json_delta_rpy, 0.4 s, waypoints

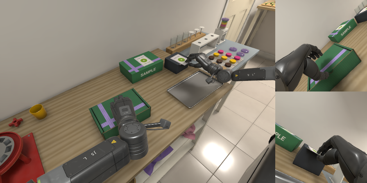R 573 -485 81, 85 0 -53, 53 -1 85, 2, tips 15 37 125, 21 54 126, 4 54 126, -13 52 122, -28 53 109. L 485 44 121, 46 -16 -87, -80 35 -49, 60, tips 15 -9 124, 21 -84 125, 4 -84 125, -12 -85 122, -28 -86 109. Base. Camera 167 219 585, 57 -43 -70, -63 -77 -4

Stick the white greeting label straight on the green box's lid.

{"right": {"position": {"x": -1.7, "y": -0.1, "z": 3.6}, "rotation": {"roll": 0.0, "pitch": 0.1, "yaw": 0.0}, "grip": 0.00, "thumb": {"thumb_x": 2.1, "thumb_y": 12.0, "thumb_z": -4.6}, "index": {"index_x": -1.0, "index_y": -7.0, "index_z": -3.0}, "middle": {"middle_x": 0.0, "middle_y": -1.0, "middle_z": -2.0}, "ring": {"ring_x": 0.9, "ring_y": -4.6, "ring_z": -1.6}, "little": {"little_x": 0.2, "little_y": -2.6, "little_z": -0.1}}, "left": {"position": {"x": 3.0, "y": 4.0, "z": -0.3}, "rotation": {"roll": 1.1, "pitch": 0.6, "yaw": -1.5}, "thumb": {"thumb_x": 0.2, "thumb_y": 0.2, "thumb_z": 0.0}, "index": {"index_x": 0.0, "index_y": -0.2, "index_z": 0.0}, "middle": {"middle_x": 0.2, "middle_y": -0.5, "middle_z": 0.0}, "ring": {"ring_x": 0.0, "ring_y": 0.2, "ring_z": 0.0}, "little": {"little_x": 0.1, "little_y": -0.2, "little_z": 0.0}}, "base": {"forward": 0.0, "left": 0.1, "turn_left": 0.0}}
